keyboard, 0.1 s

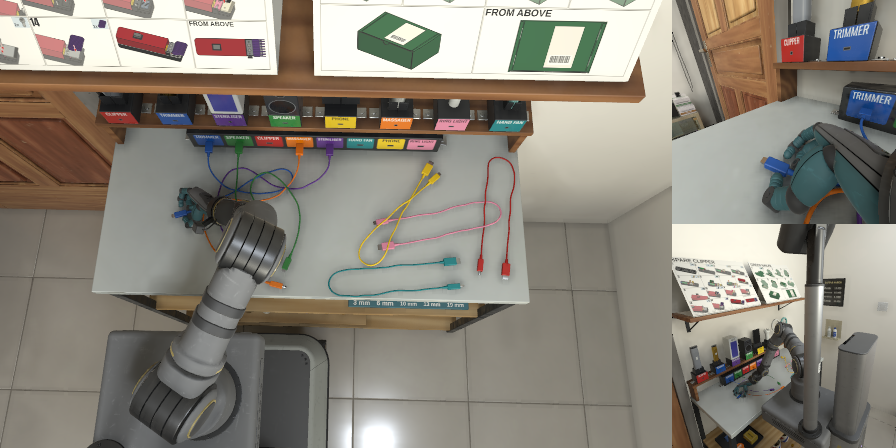R -358 1146 375, -68 69 -25, -35 0 94, 13, tips 15 21 90, 14 58 91, 5 36 62. Base. Camera 1145, 0 96 29, 100 0 0

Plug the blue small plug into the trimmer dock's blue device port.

-
